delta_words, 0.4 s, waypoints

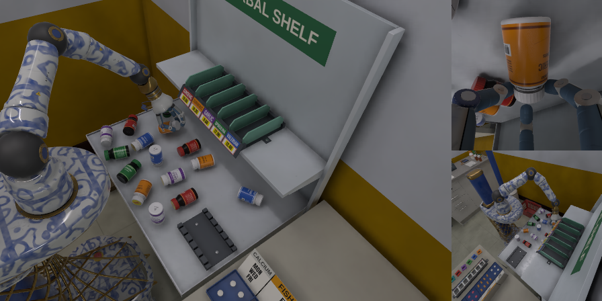R -149 918 925, 51 85 -14, 64 -27 72, 37, tips 0 -26 146, 28 17 148, -19 10 146. Base. Camera 1728, 4 76 65, 100 -5 0

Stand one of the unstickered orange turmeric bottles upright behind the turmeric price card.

R left 44 up 51 tipaway 3 ccw 22 tipleft 6 close 14t500503499i496495499m500500500 B500500500
